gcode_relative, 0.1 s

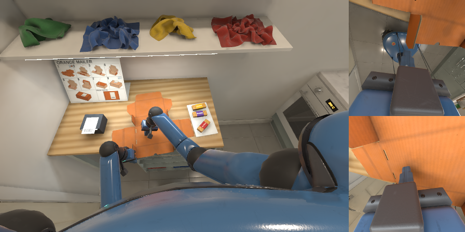R 508 82 28, 1 38 -93, -2 -92 -38, 0. L 345 162 45, -1 -26 -97, -3 -97 26, 0. Base. Camera 97 -14 854, 51 -11 -85, -21 -98 0

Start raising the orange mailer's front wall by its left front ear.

T1 G91 G1 X0.0 Y0.5 Z-3.0
T2 G91 G1 X2.0 Y0.2 Z-1.1 A0.0 B0.0 C0.0 S0.1
